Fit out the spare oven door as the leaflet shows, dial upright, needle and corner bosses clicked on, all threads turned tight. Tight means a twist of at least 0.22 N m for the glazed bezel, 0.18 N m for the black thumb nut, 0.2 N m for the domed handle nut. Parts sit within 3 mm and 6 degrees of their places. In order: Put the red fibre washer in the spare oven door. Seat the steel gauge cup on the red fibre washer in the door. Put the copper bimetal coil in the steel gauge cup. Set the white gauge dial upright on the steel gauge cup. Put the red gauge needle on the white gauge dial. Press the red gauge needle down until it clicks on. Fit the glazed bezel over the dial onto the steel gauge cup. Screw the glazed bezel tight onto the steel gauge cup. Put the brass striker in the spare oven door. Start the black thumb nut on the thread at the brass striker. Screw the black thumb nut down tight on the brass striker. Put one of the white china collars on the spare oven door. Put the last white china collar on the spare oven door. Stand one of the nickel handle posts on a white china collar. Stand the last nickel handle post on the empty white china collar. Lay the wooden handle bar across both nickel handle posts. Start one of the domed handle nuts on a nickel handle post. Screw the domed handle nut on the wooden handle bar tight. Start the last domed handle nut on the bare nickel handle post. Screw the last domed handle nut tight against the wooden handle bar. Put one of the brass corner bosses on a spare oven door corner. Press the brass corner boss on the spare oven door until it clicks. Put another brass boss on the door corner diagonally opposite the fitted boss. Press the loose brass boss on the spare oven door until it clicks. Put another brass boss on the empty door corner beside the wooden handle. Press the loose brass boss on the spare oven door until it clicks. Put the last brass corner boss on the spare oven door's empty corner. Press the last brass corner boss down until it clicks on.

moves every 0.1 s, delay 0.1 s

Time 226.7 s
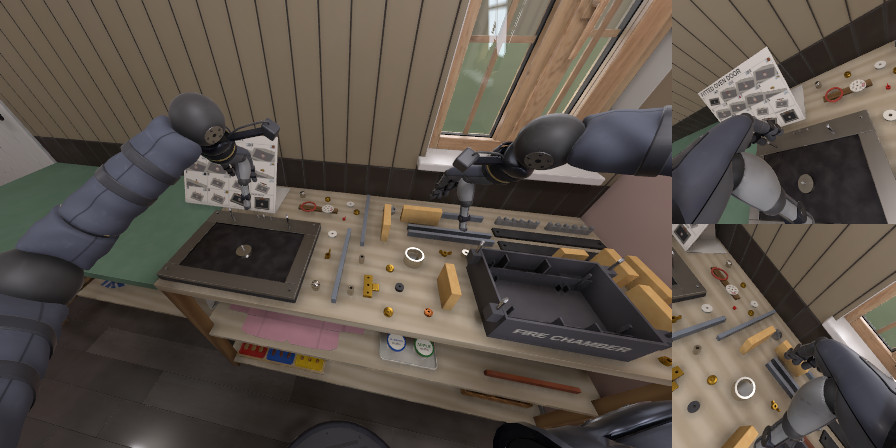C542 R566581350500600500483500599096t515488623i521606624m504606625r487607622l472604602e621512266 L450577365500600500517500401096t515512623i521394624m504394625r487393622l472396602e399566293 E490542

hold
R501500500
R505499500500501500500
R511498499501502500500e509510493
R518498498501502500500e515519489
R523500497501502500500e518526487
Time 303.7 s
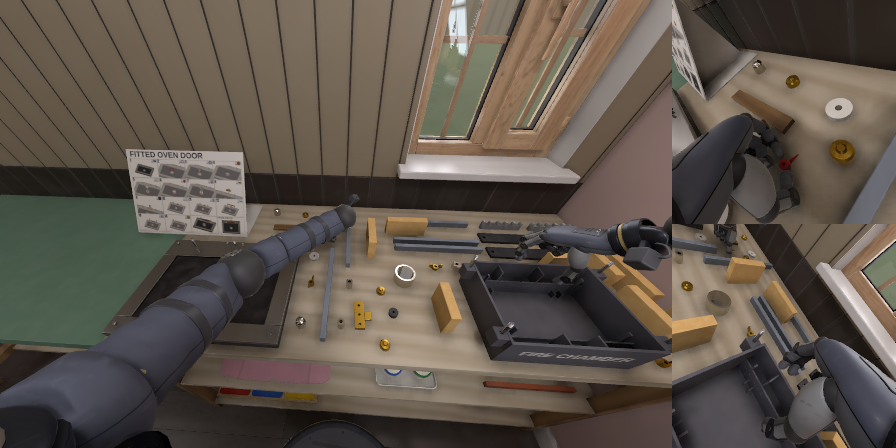C542 R617604327500600500455500589063t515508624i523586626m506586625r490540566l479539560e639563228 L492652396510598517586500448009t518470606i518435608m506457574r490460566l479461560e455593316 E508542

Li500505500
Li500505500
Lt500502499i500501499
Lt500499498i500502498m500500497r500500497l500500498
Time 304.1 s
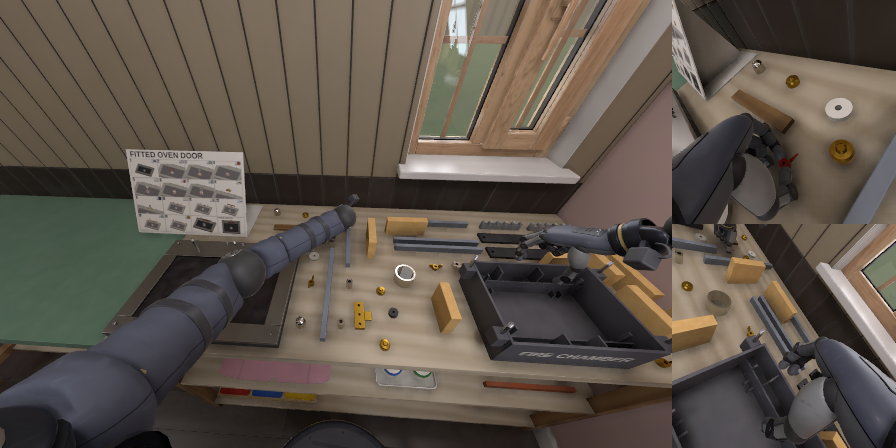C542 R617604327500600500455500589063t515508624i523586626m506586625r490540566l479539560e639563228 L492652396510598517586500448002t518466606i518442608m506457574r490460566l479461560e455593316 E508542

L500499500l501500497
L499488500t500496499i500503499m500500497r500500497
L498476499m500500497r500500497l501499497
L494465495500499500500m500500497r500500497
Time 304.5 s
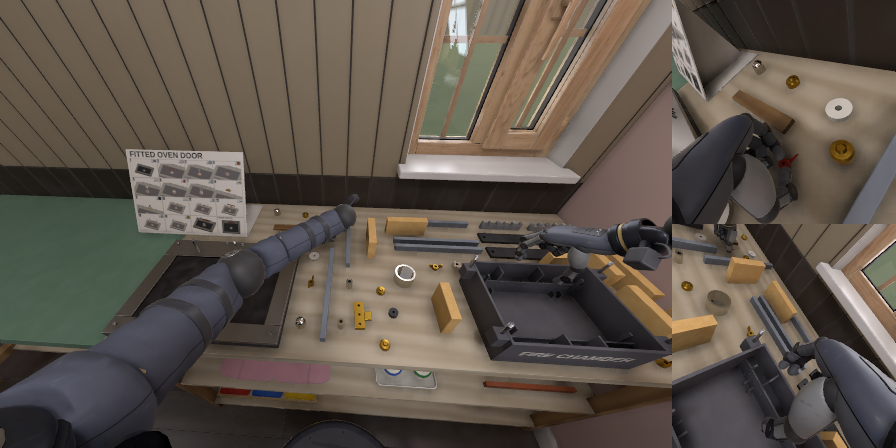C542 R617604327500600500455500589063t515508624i523586626m506586625r490540566l479539560e639563228 L492650396510598517586500449002t518466605i518442607m506457571r490460563l479461557e454593316 E508542

L488459491i501504499m500500497r500500497l500500498e474489506
L479460485500498500500m500500497r500500497l500500498e465491504
L471465479500497500500t501497499m500500497r500499498e459496499
L465473474500497500500e455500494
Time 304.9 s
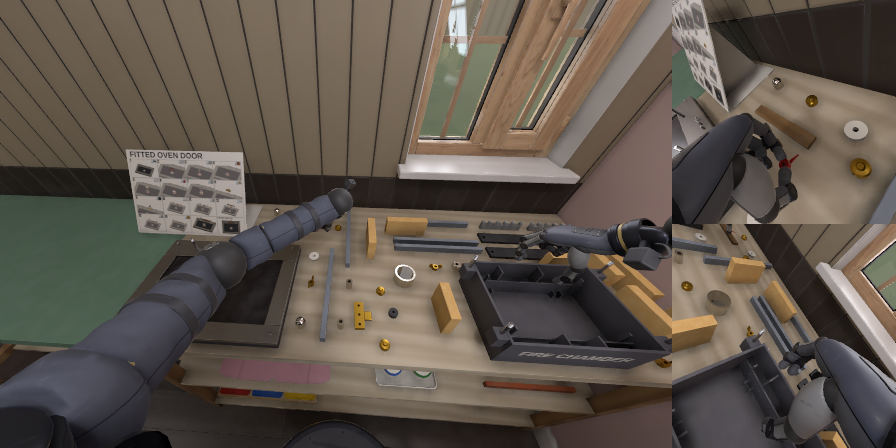C542 R617604327500600500455500589063t515508624i523586626m506586625r490540566l479539560e639563228 L487634392510598517587500450001t517466606i519443608m506456568r490460560l479461554e443589318 E508542

L462480471499498500500t500496499m500499498r500499499l500499499
L459487469499497500500
L458490469499497500500
L458494469499497500500i500504498r499499499l500499499
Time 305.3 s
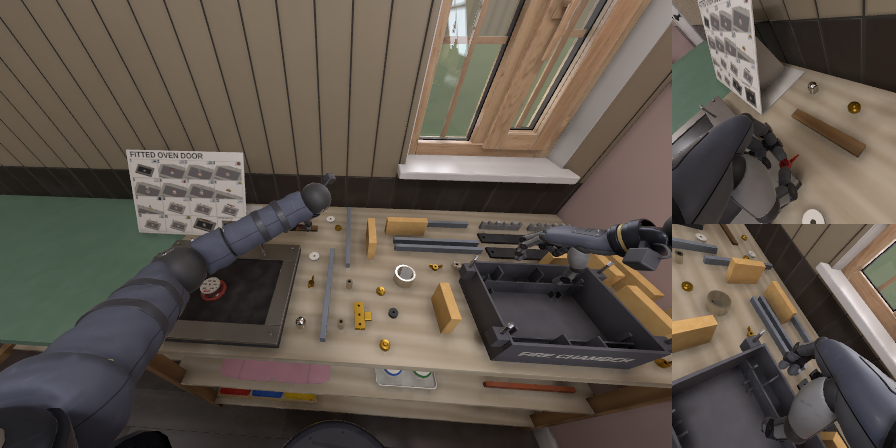C542 R617604327500600500455500589063t515508624i523586626m506586625r490540566l479539560e639563228 L471625381509598518589500454002t517466606i519443608m506456565r490459558l479460553e424590314 E508542

L458496469500497500500e457500479
L458499468500496500500e458498477
L458500468499496500500
L458501468499497500500
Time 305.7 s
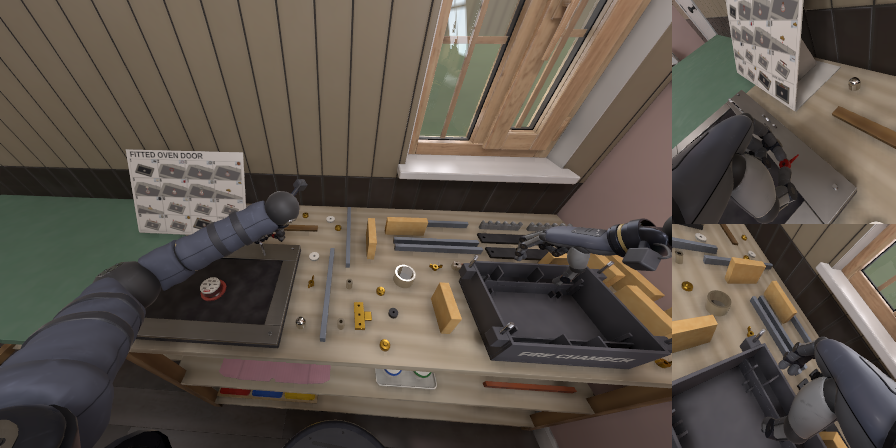C542 R617604327500600500455500589063t515508624i523586626m506586625r490540566l479539560e639563228 L455623369509598519590500457002t517465606i518443608m506455565r490458557l478459552e405591305 E508542

L457502469499497501500
L458503469499497501500
L458504469500497500500
L459507469500498500500e462478461
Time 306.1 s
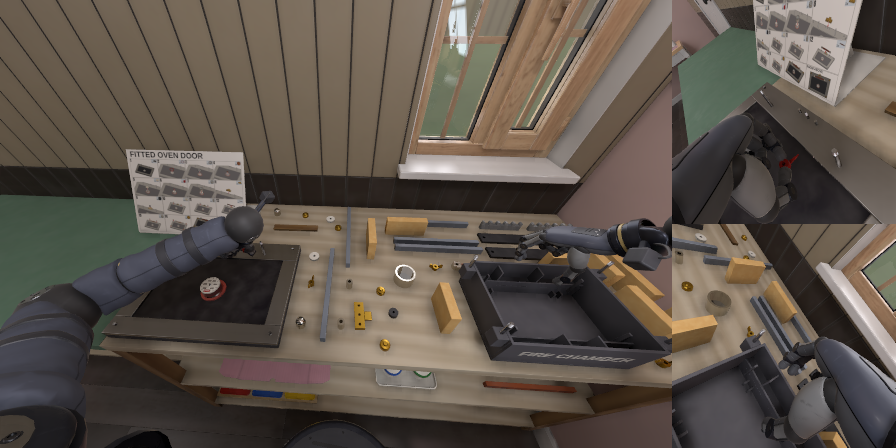C542 R617604327500600500455500589063t515508624i523586626m506586625r490540566l479539560e639563228 L435623354507598518593500462002t517465606i518443608m506455565r490458557l478459552e388588292 E508542

L460510470499498500500
L465515473499498500500
L472518479500498500500
L484520488
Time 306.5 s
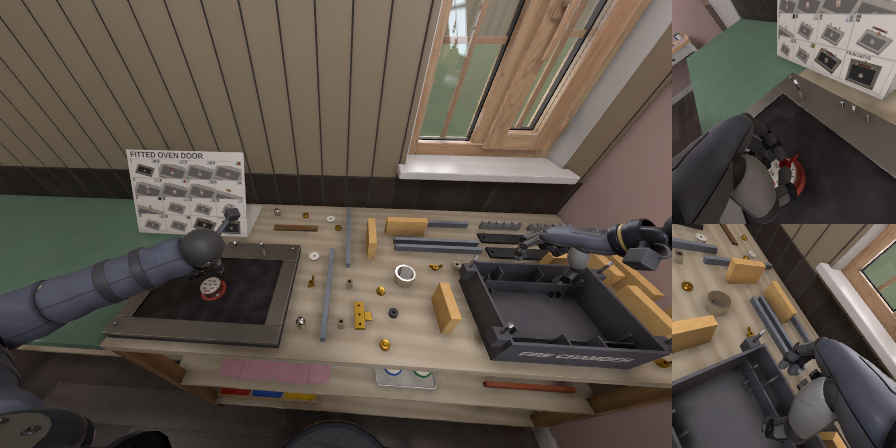C542 R617604327500600500455500589063t515508624i523586626m506586625r490540566l479539560e639563228 L418628342507598519594500465002t517465606i518443608m506455565r490458557l478459552e374578276 E508542

L493519495
L498512499
hold
hold
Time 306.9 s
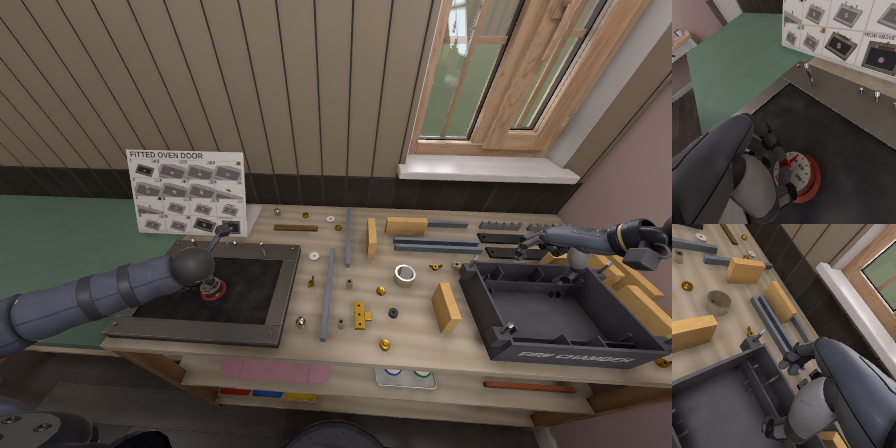C542 R617604327500600500455500589063t515508624i523586626m506586625r490540566l479539560e639563228 L413635338507598519594500466002t517465606i518443608m506455565r490458557l478459552e371576271 E508542

hold
L501501500500499500500
L502502500
L501504499500499500500
L500505499
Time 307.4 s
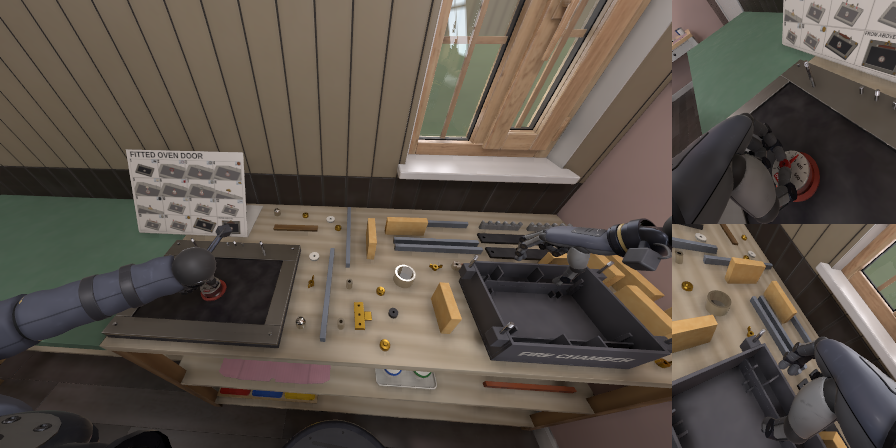C542 R617604327500600500455500589063t515508624i523586626m506586625r490540566l479539560e639563228 L414636338507598519594500467002t517465606i518443608m506455565r490458557l478459552e372577272 E508542

L500505499
L500505500
L500505500
hold
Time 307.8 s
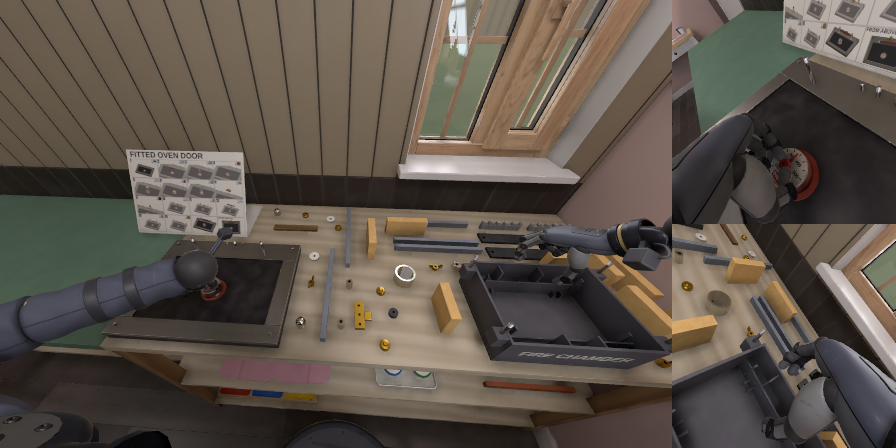C542 R617604327500600500455500589063t515508624i523586626m506586625r490540566l479539560e639563228 L414638338506598519594500467002t517465606i518443608m506455565r490458557l478459552e372578272 E508542

hold
hold
Lt500498500i500502499
Lt500501500i500501500
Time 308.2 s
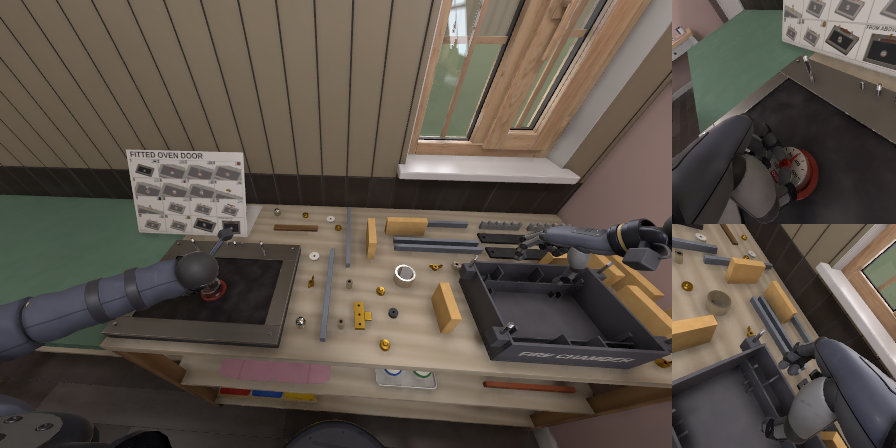C542 R617604327500600500455500589063t515508624i523586626m506586625r490540566l479539560e639563228 L414638338506598519594500467002t517465606i518443608m506455565r490458557l478459552e372578272 E508542

Lt500502500i500499500
Lt500503500i500497500
Lt500504500i500496500
Li499496500
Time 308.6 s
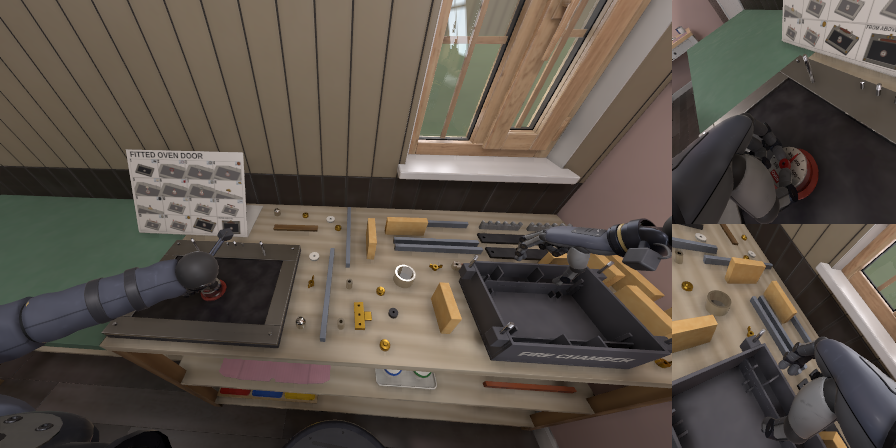C542 R617604327500600500455500589063t515508624i523586626m506586625r490540566l479539560e639563228 L414638338507598519594500467004t517467606i518442608m506455565r490458557l478459552e372578272 E508542

Lt500501500i499496500m500501504r500501502l500501502
Lm500500506r500501504l501502505
L500499500497500501500m500500506
L501497500492500503500m500500505l500500503
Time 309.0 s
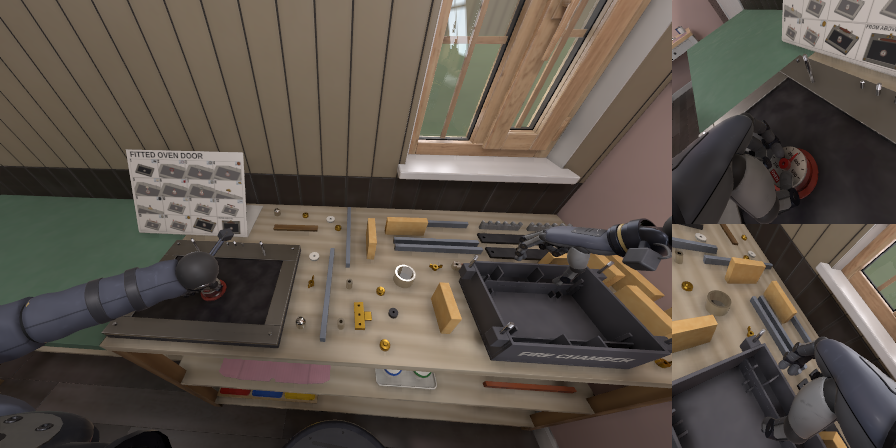C542 R617604327500600500455500589063t515508624i523586626m506586625r490540566l479539560e639563228 L414639338507598519594500467009t517470606i518436608m506456568r490459559l478460554e372578272 E508542

L501495501488500504500m500501504r500500502l500500502
L500496501487500504500m500500502
L500497501490500503500m500500501r500500502l501500502
Lm500500501r500500502
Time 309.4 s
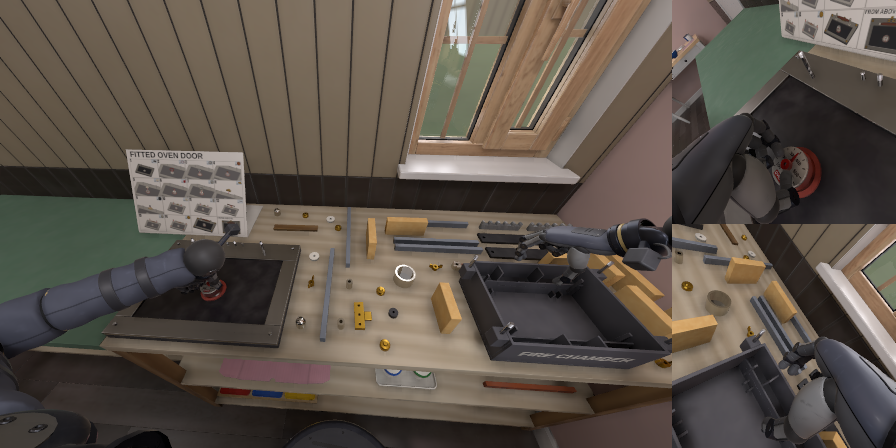C542 R617604327500600500455500589063t515508624i523586626m506586625r490540566l479539560e639563228 L414637338502600504594500467009t517470606i517436608m506457573r490459563l478460558e375581276 E508542

Lr500500502
Lr500500502l500501501
hold
Lt500495500i501506499r500501501
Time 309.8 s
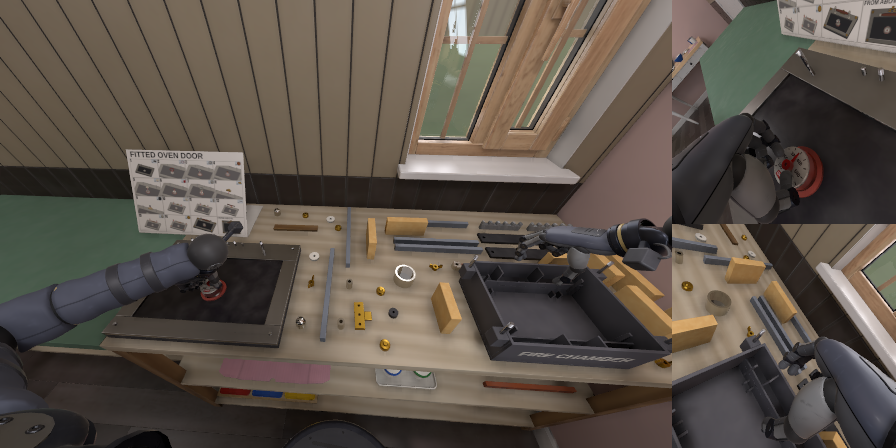C542 R617604327500600500455500589063t515508624i523586626m506586625r490540566l479539560e639563228 L414637338500600500594500467009t517470606i517435608m506457574r490459565l478461559e376582278 E508542

hold
Li501505500
Li500505500
Lt500499500i500505500
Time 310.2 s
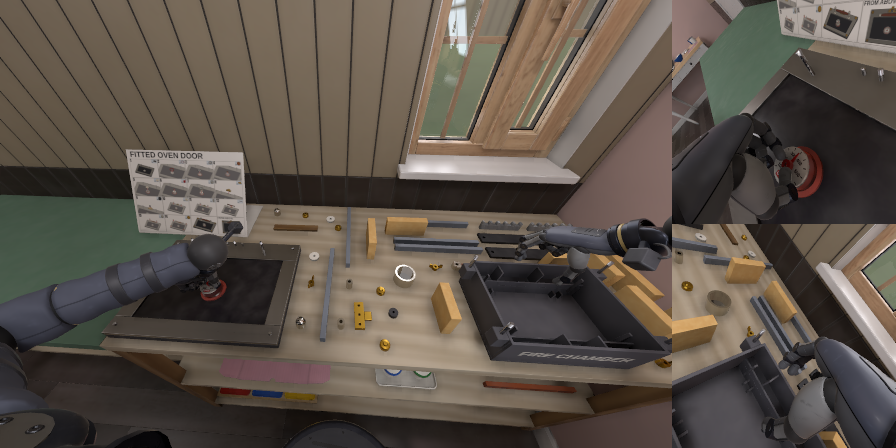C542 R617604327500600500455500589063t515508624i523586626m506586625r490540566l479539560e639563228 L414637338500600500594500467002t517466606i518441608m506457574r490460566l478461560e376582278 E508542

Lt500499500i500501500
Lt501498498i501504497
L501500500t502489493i503512492m500500497r500499498l501499498
Lt503481487i505520486r500500497
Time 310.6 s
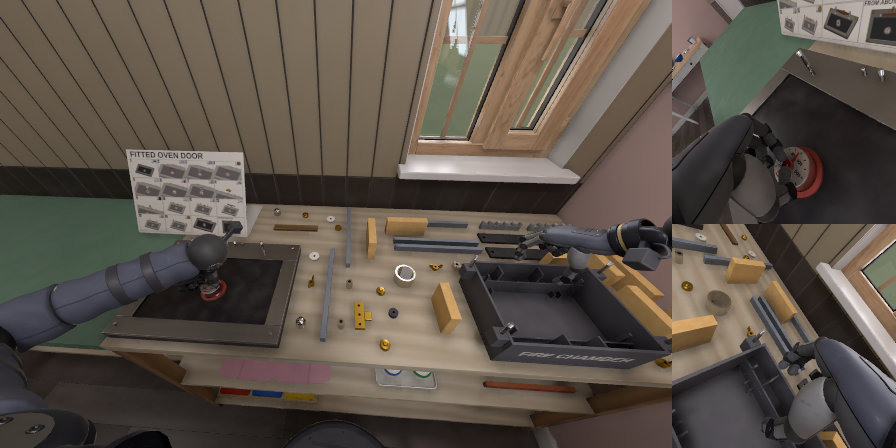C542 R617604327500600500455500589063t515508624i523586626m506586625r490540566l479539560e639563228 L414637338500600500594500467000t518465606i518443608m506457574r490460566l478461560e376582278 E508542

Lt503478486i505522484m500500497r500500497l501499497
Lt502477485i505523483m500500497r500500497
Lm500500497r500500497l501500498
Lm500500497r500500497l500500498
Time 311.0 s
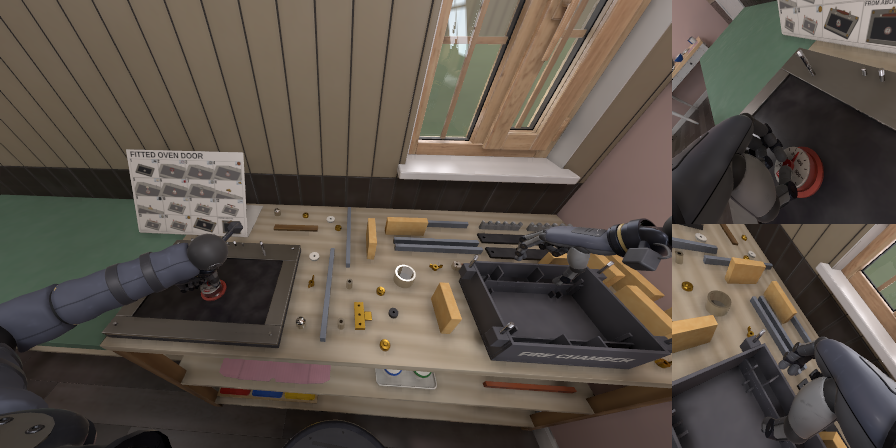C542 R617604327500600500455500589063t515508624i523586626m506586625r490540566l479539560e639563228 L414637338500600500594500467000t518465607i519443609m507457570r490460562l479460556e376582278 E508542

Li505523482m500500497r500500497l500500498
hold
Lm500500497r500499497l500499498
hold
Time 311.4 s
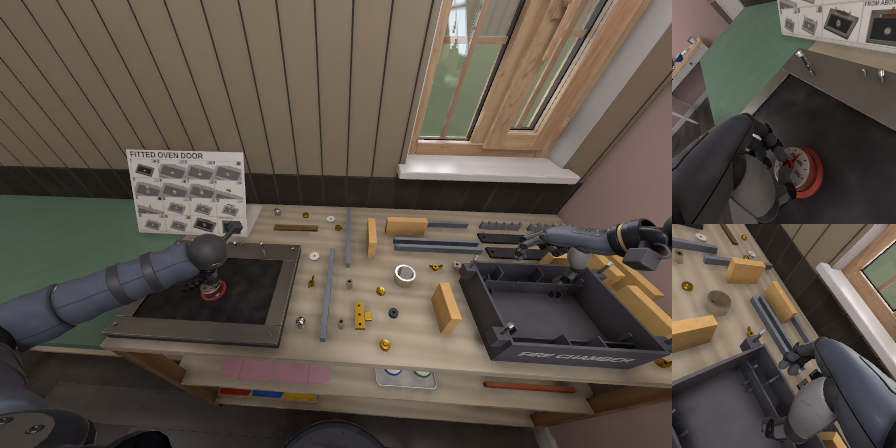C542 R617604327500600500455500589063t515508624i523586626m506586625r490540566l479539560e639563228 L414637338500600500594500467000t517464607i519443609m507457567r490460559l479460554e376582278 E508542

L501501500500502500500
L500501500500506500500m500499498r500499499l500499498
L500502500500507500500
L500503500
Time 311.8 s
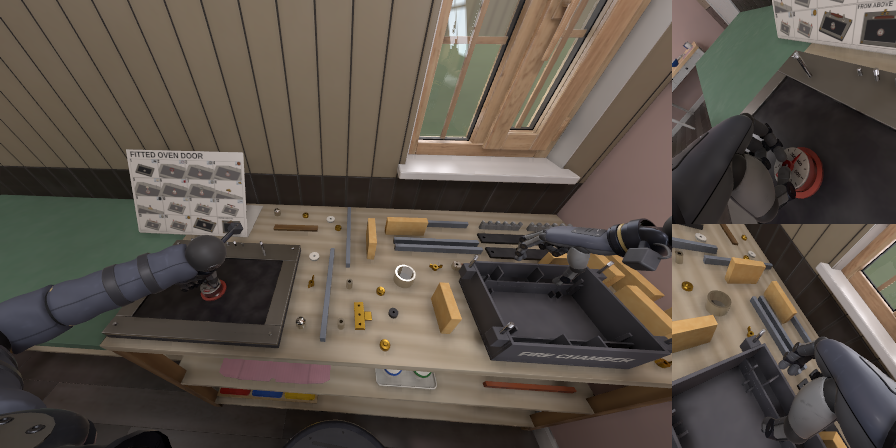C542 R617604327500600500455500589063t515508624i523586626m506586625r490540566l479539560e639563228 L413637338500600501593500462000t516464607i519443609m507456564r490458557l478459552e375581277 E508542

L501505500m500499499r500499499
L501507500
L500508499
hold
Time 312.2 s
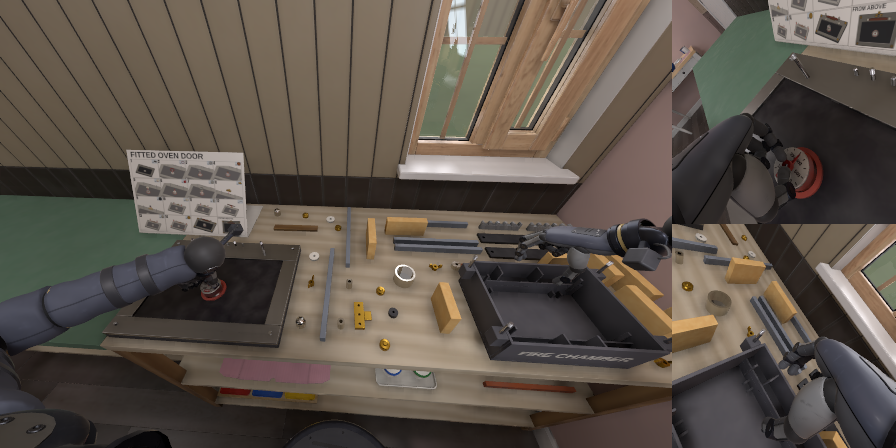C542 R617604327500600500455500589063t515508624i523586626m506586625r490540566l479539560e639563228 L413637338500600501592500461001t516464606i519443609m507455562r490457556l478458551e375581277 E508542

hold
L501508500498497500500
L501508500498494500500
L501508500
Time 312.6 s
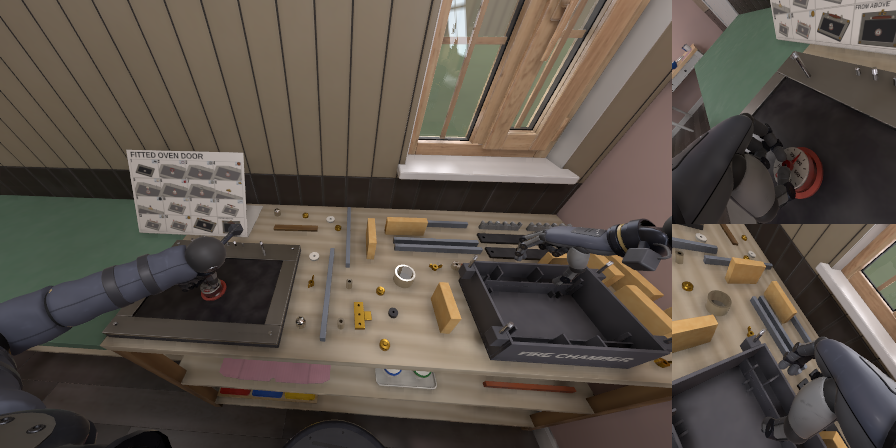C542 R617604327500600500455500589063t515508624i523586626m506586625r490540566l479539560e639563228 L413637338500600501593500463001t516464606i519443609m507455562r490457556l478458551e375581277 E508542

L501510499
L501511499
L501512499
hold
hold
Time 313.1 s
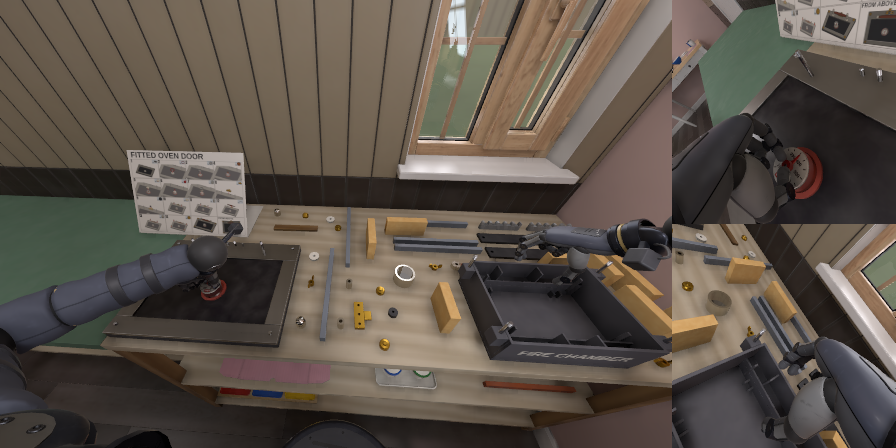C542 R617604327500600500455500589063t515508624i523586626m506586625r490540566l479539560e639563229 L413637339500600501594501466001t516465606i519443608m507455562r490457556l478458551e375582278 E508542

L499501502500500500500
hold
hold
hold
L500500500500500500500
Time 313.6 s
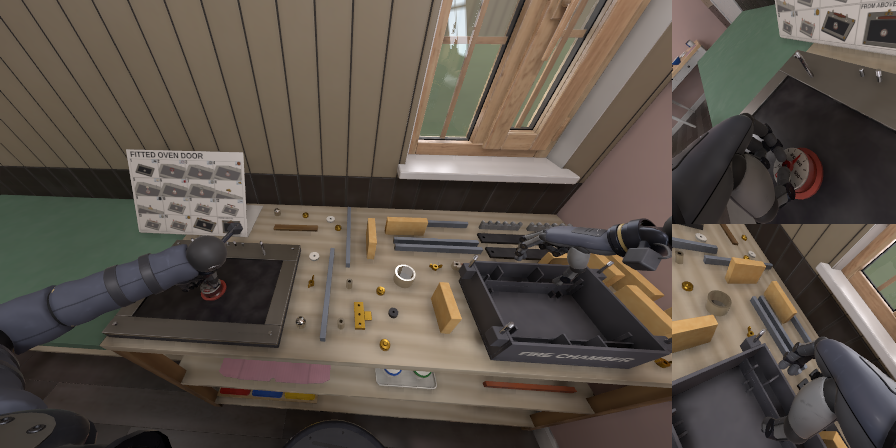C542 R617604327500600500455500589063t515508624i523586626m506586625r490540566l479539560e639563228 L413637338500600502594501465001t516465606i518443609m507455562r490457556l478458551e376582277 E508542

hold
hold
hold
Lt504483489i504517488
Lt501495497i501506497
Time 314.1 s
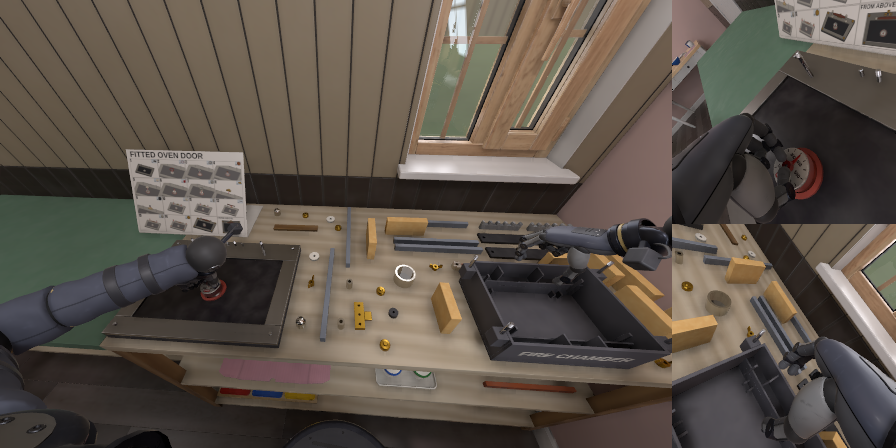C542 R617604327500600500455500589063t515508624i523586626m506586625r490540566l479539560e639563228 L413637338500600502594500465001t516465607i519443609m507455562r490457556l478458551e375582277 E508542

Lt500501500i500499500
Lt500503500i500498500
Lt500504500i500496500
Lt500506500i499493500m500501502r500501501l500501501
Lt501504500m500501505r500503503
Lt501502500i499497499m500501506r500502506l501502505
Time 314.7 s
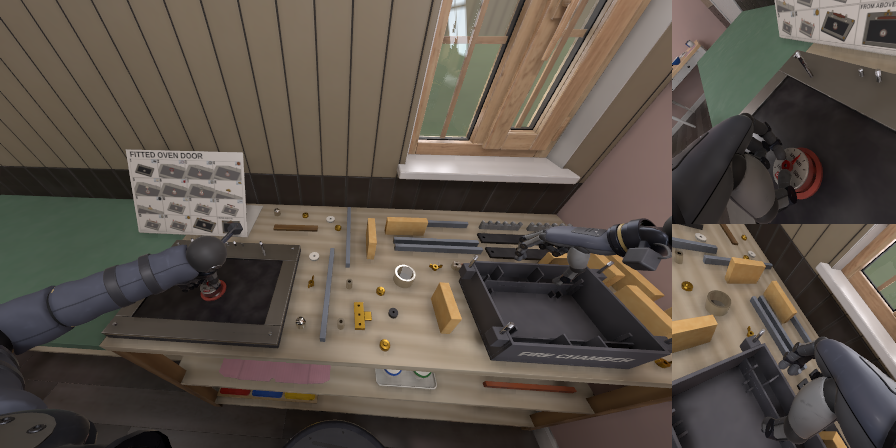C542 R617604327500600500455500589063t515508624i523586626m506586625r490540566l479539560e639563228 L413637338500600502594501465007t516469606i518439609m507455563r490458556l478459551e375582277 E508542

Lt501500500i500499499m500500506l501501503
L501497500498499500500m500500506r500500503l501501505
L501493499t501500500m500500505r500500502l500501504
L501488499r500500502
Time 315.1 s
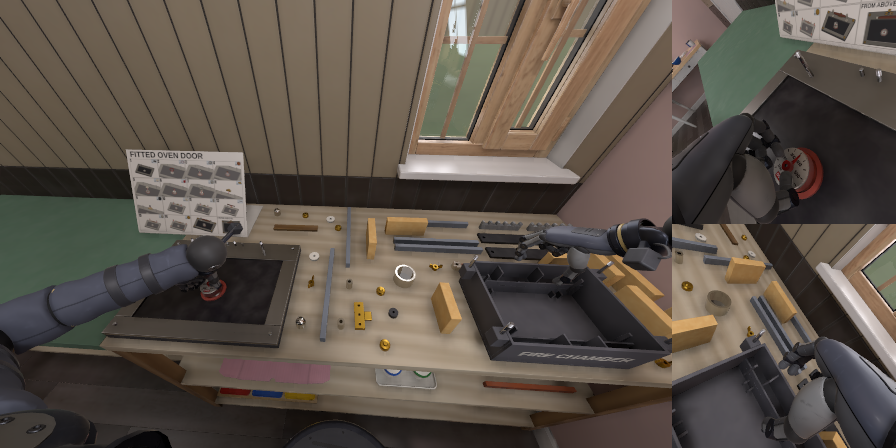C542 R617604327500600500455500589063t515508624i523586626m506586625r490540566l479539560e639563228 L413637338500600500594500466010t517470606i518436608m507456571r490460562l479460555e376582277 E508542

L500485500r500500502
L500490500r500500502l501500501
L500497500r500500502
hold
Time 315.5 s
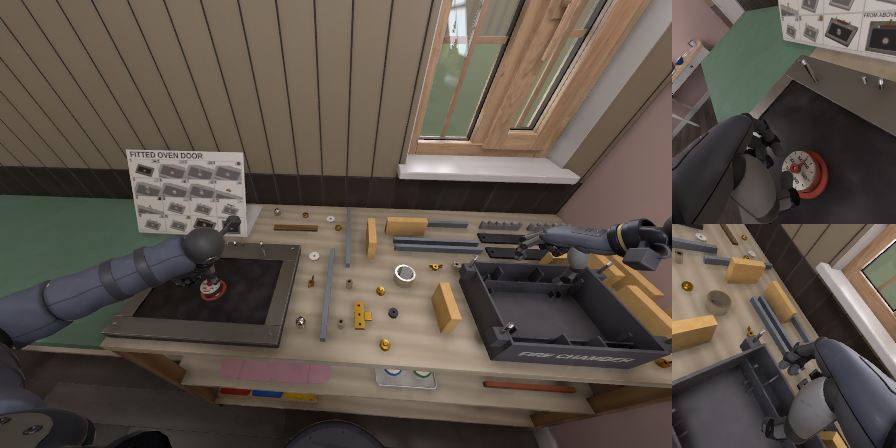C542 R617604327500600500455500589063t515508624i523586626m506586625r490540566l479539560e639563228 L414632338500600500594500466010t517470606i518435608m507456574r490460564l478461559e375581278 E508542

hold
Li500500501
Lt500503505i499495507m499500506
Lt500515515i500482516m498496525
Lt501529517i502468515m498472544
Lt501535510i504470508m501449543
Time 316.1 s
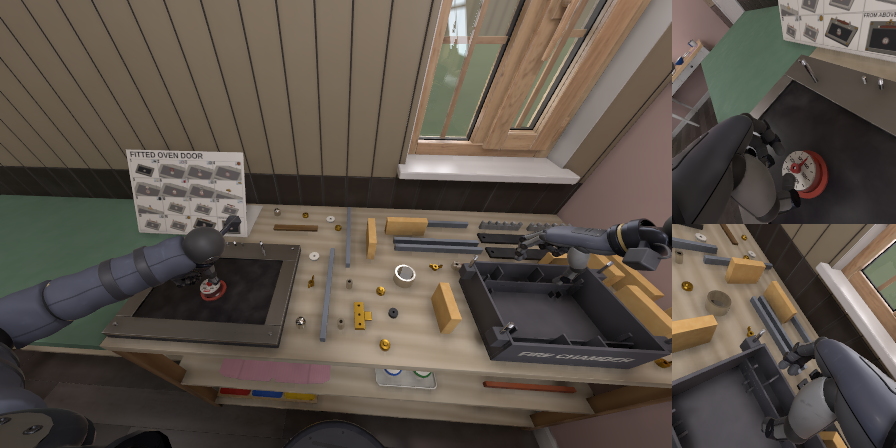C542 R617604327500600500455500589063t515508624i523586626m506586625r490540566l479539560e639563228 L414632338500600500594500466018t518475613i517428617m505457583r490460566l479461559e376581278 E508542

Lt499525502i503483501m504443525
Lt497513499i504491499m501466506
Lt497506499m500483499
hold
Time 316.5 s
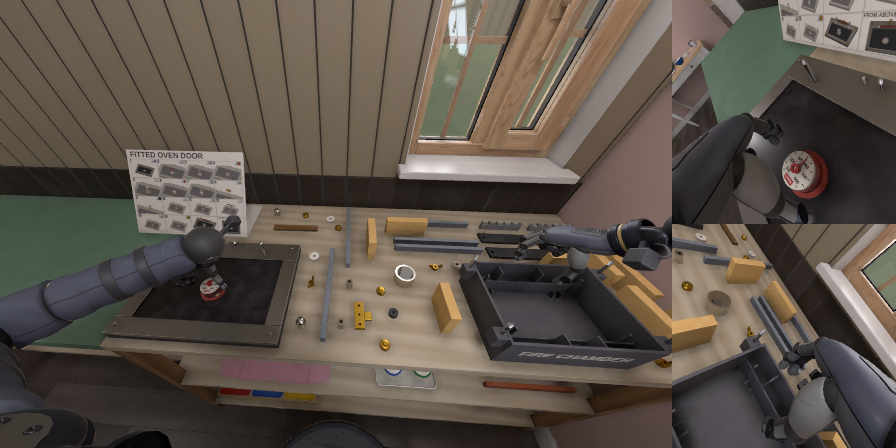C542 R617604327500600500455500589063t515508624i523586626m506586625r490540566l479539560e639563228 L414632338500600500594500466093t518508624i521397625m507403626r490460566l479461559e376581278 E508542

hold
Lm500499500
L501496500t500493502i500507501m500508501
L504486500500502500500t500488502i500513501m500513501
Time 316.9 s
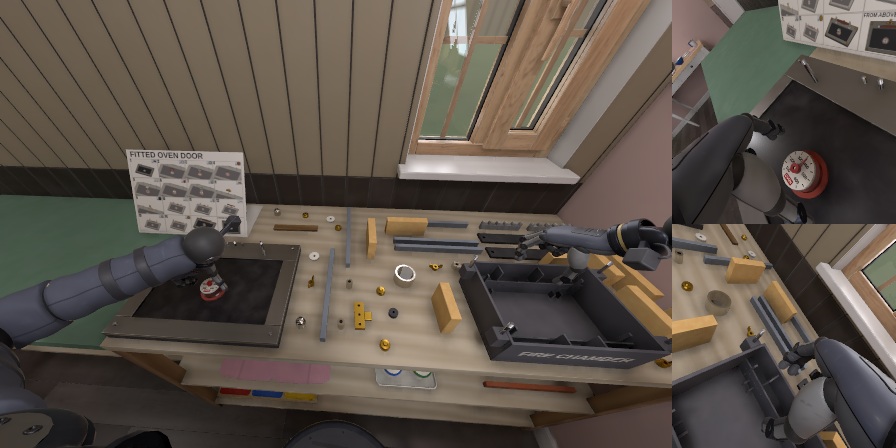C542 R617604327500600500455500589063t515508624i523586626m506586625r490540566l479539560e639563228 L414632338500600500594500466096t515512623i523396625m506394625r490460566l479461559e376581278 E508542

L513480501500505500500t500489501m500512500
L531483503500510500500t500496500m500504500e511503518
L546489505500515500500t500498500m500503500e517502528
L553493507500518500500t500498500i500499500m500502500e520499533
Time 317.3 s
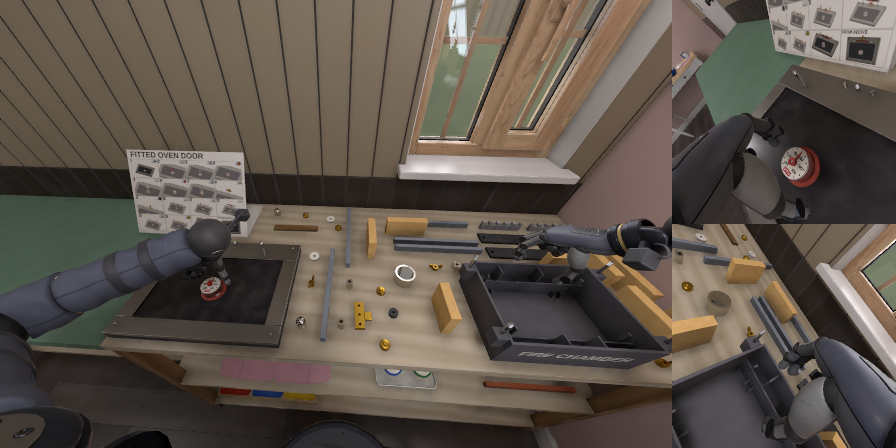C542 R617604327500600500455500589063t515508624i523586626m506586625r490540566l479539560e639563228 L420625338500600500591500459079t515501625i523408626m506406625r490460566l479461559e378581282 E508542

L555496506500520500500t500486501i500505500m500508499r500500499l500499499e523501532
L555498505500522500500t500498500i501500500m500501500r500500501l500500501e524499530
L554499505500523499500t500488500i500507500m500506499r500500499l500500499e526499528
L554499506500524499500t500505499i500497500m500497500r500500501l500500501e526503525
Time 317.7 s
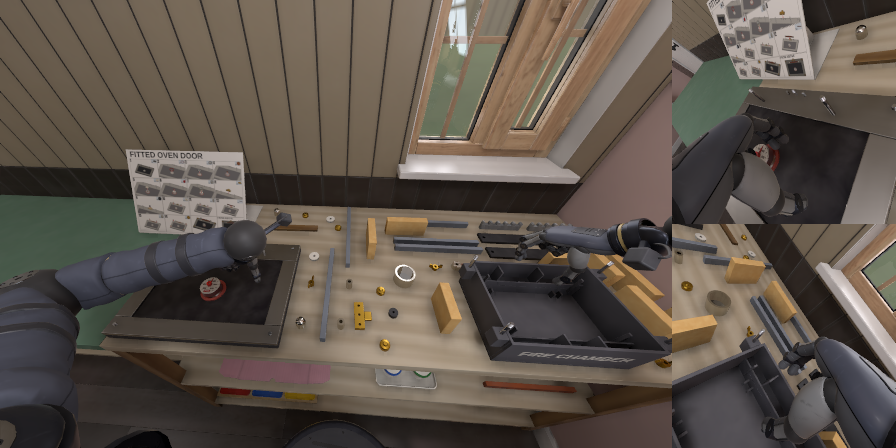C542 R617604327500600500455500589063t515508624i523586626m506586625r490540566l479539560e639563228 L443623340499600500575500434067t515493625i524411626m506411625r490460565l479461559e387581295 E508542

L555500506500526500500e527505523
L555500506500527500500e528504521
L555500506500527499500e527502519
L554500506500527499500
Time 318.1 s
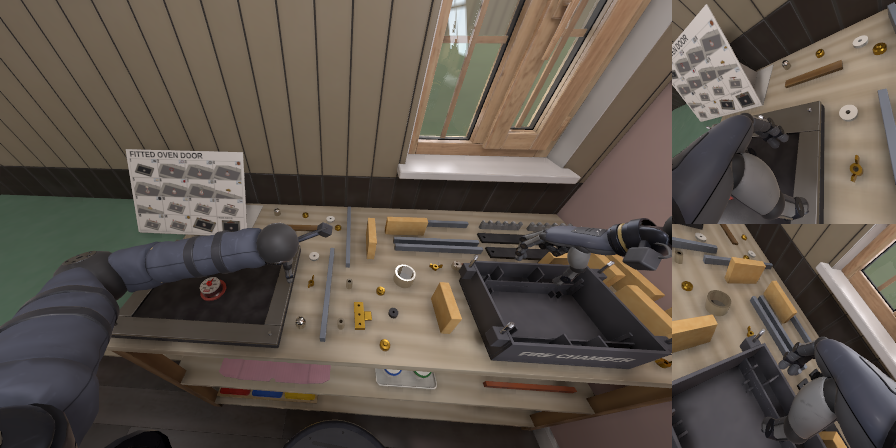C542 R617604327500600500455500589063t515508624i523586626m506586625r490540566l479539560e639563228 L470623343499600500541500409074t515497624i524408626m506409625r490460566l479461560e400582306 E508542

L554501506500527499500
L555501506500527499500
L555502506500527499500
L554502506500527499500e528497513
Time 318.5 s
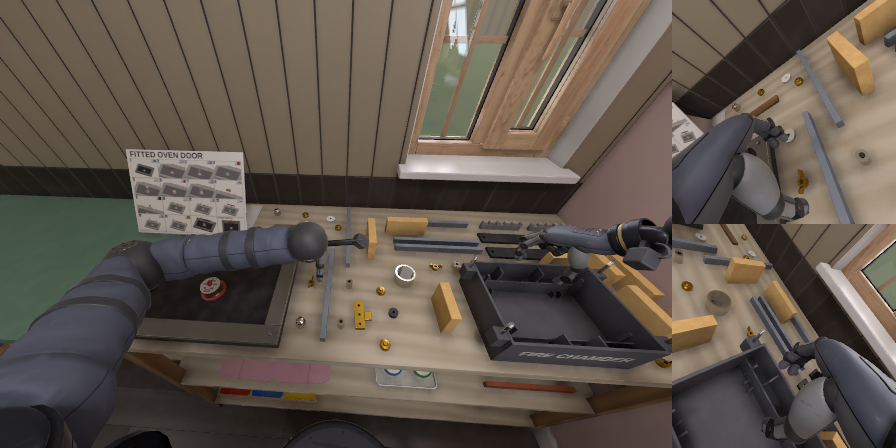C542 R617604327500600500455500589063t515508624i523586626m506586625r490540566l479539560e639563228 L494623345499600500501500400075t515498624i524408626m506408625r490460566l479461560e412583313 E508542

L554502505500527499500e529494513
L554502506501526499500
L554503506500525499500
L554503506500524499500
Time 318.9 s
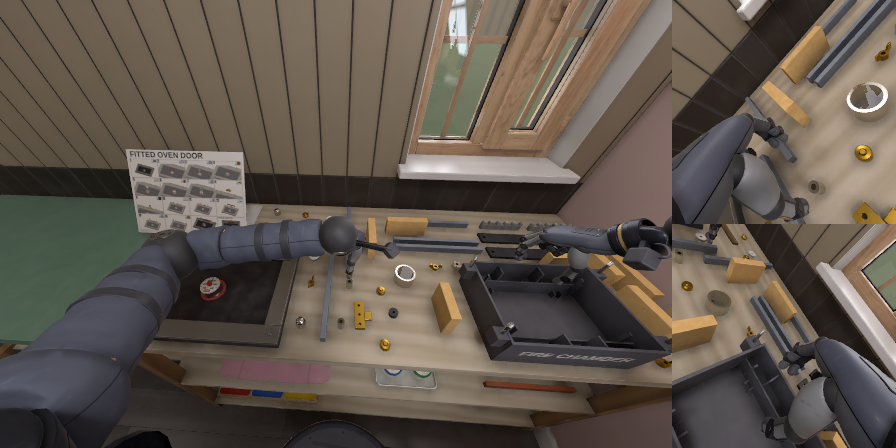C542 R617604327500600500455500589063t515508624i523586626m506586625r490540566l479539560e639563228 L517624348499600500463500407075t515498624i524408626m506408625r490460566l479461560e425582318 E508542

L554504506500523499500
L554506506500521499500
L553507506500519499500e541497503
L548509505500516499500e540497501
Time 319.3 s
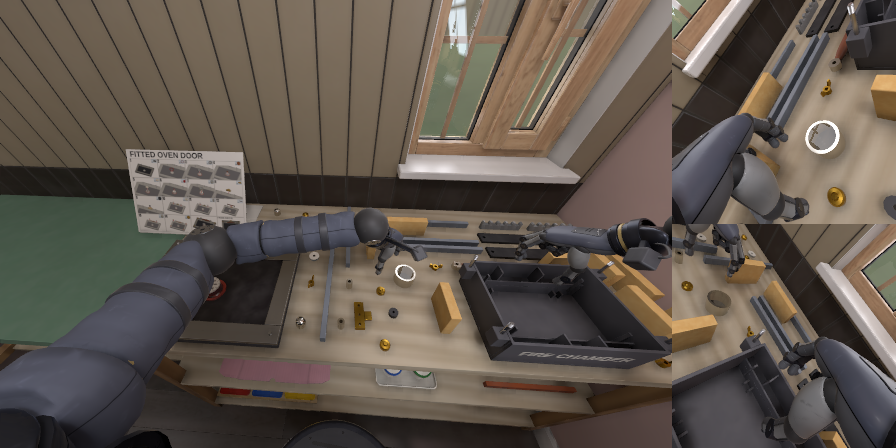C542 R617604327500600500455500589063t515508624i523586626m506586625r490540566l479539560e639563228 L541626350499600500434499425075t515498624i524408626m506408625r490460566l479461560e442582321 E508542

L538512505500512499500
L523516503500507499500
L509516502500504499500
L501510501
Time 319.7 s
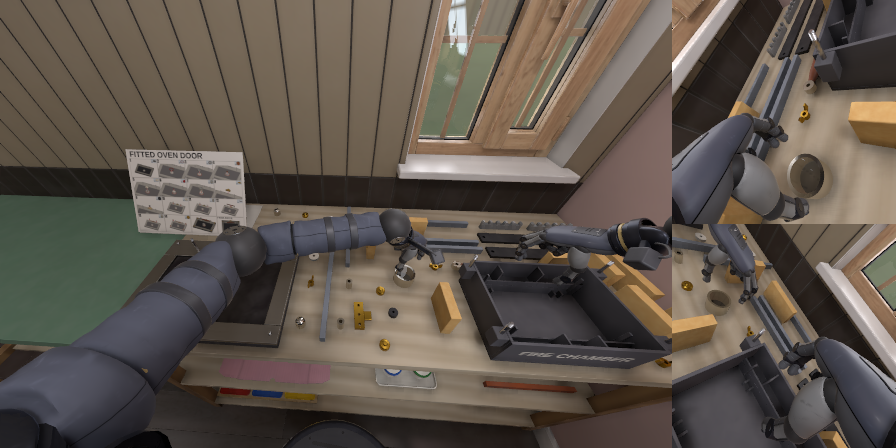C542 R617604327500600500455500589063t515508624i523586626m506586625r490540566l479539560e639563228 L555632351499600500423499436075t515498624i524408626m506408625r490460566l479461560e456582320 E508542

hold
hold
hold
L499502497
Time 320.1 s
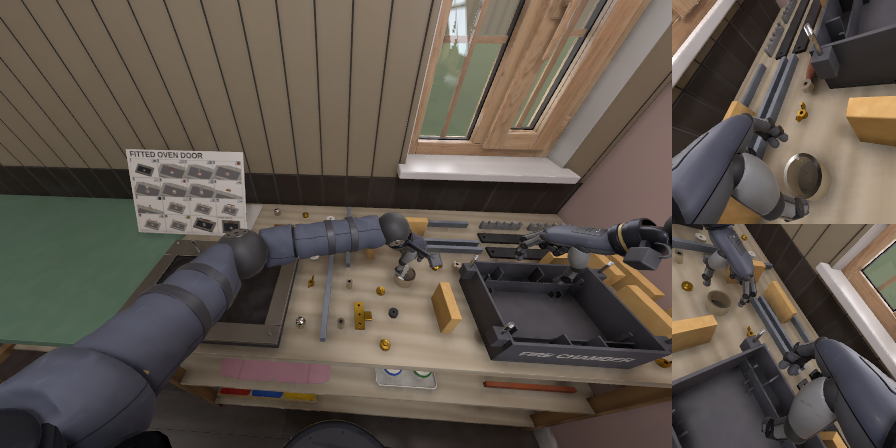C542 R617604327500600500455500589063t515508624i523586626m506586625r490540566l479539560e639563228 L555633351500600500422500437075t515498624i524408626m506408625r490460566l479461560e457583320 E508542

L497506494
L497514495
L499520498
L500520500
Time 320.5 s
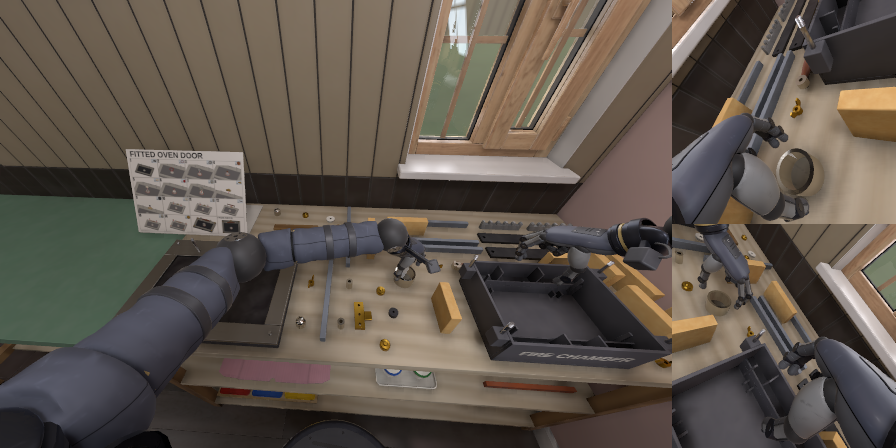C542 R617604327500600500455500589063t515508624i523586626m506586625r490540566l479539560e639563228 L554636349500600500422500437075t515498624i524408626m506408625r490460566l479461560e456585319 E508542

L500515500
L500508500
hold
hold
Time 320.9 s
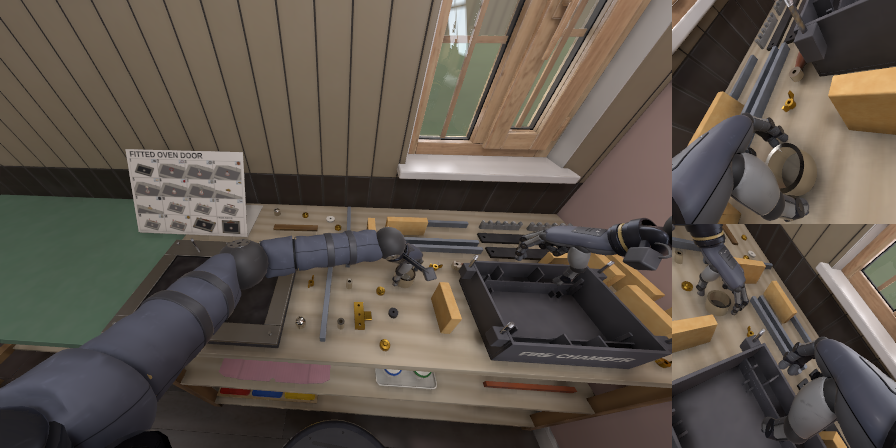C542 R617604327500600500455500589063t515508624i523586626m506586625r490540566l479539560e639563228 L554643349500600500422500437075t515498624i524408626m506408625r490460566l479461560e456588318 E508542

hold
Lt500495500i500503500m500505500
hold
Lt500495500i500503500m500505500
Lt500495500i500503500m500505500
Li500503500m500505500
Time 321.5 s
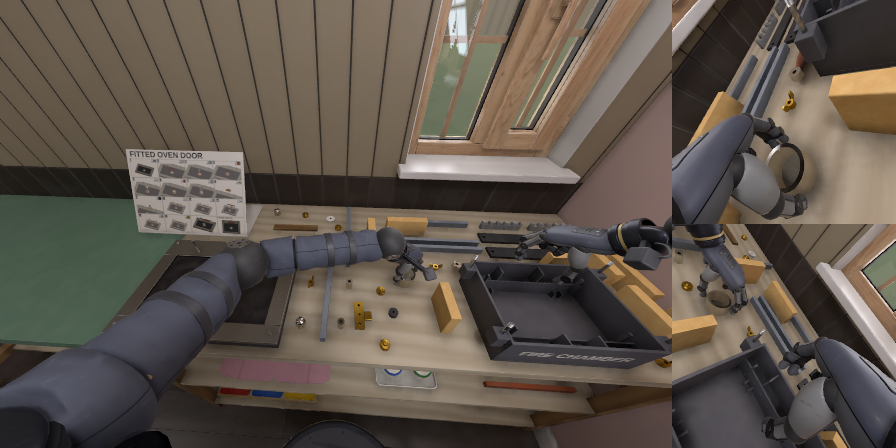C542 R617604327500600500455500589063t515508624i523586626m506586625r490540566l479539560e639563228 L554643349500600500422500437066t515493624i524411626m506414625r490460566l479461560e456588318 E508542

Lt500496500i500503500m500505500
Lt500496500i500503500m500505500
Lt500496500i500504500m500505500
Lt500501500m500499500
Li500504500m500499500
Li500504500
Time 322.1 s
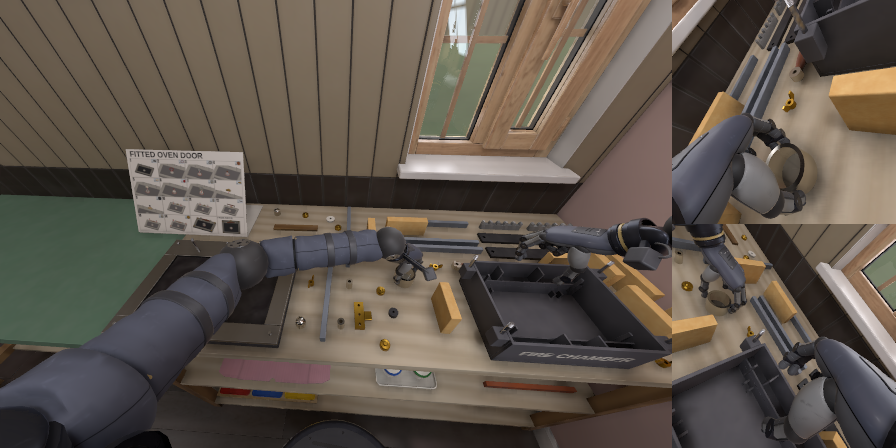C542 R617604327500600500455500589063t515508624i523586626m506586625r490540566l479539560e639563228 L554643349500600500422500437057t515490624i523417626m506418625r490460566l479461560e456588318 E508542

Li500504500
Lt500493500i500502500m500503500
Lt501479498i499508499m500510498r500500497l500500498
Lt502467493i499514497m500515496
Lt502465492i499517497m500516496r500500497l501500497
Lt502465491i498519496m500518495r500500497
Lm500519495r500500497l501499497
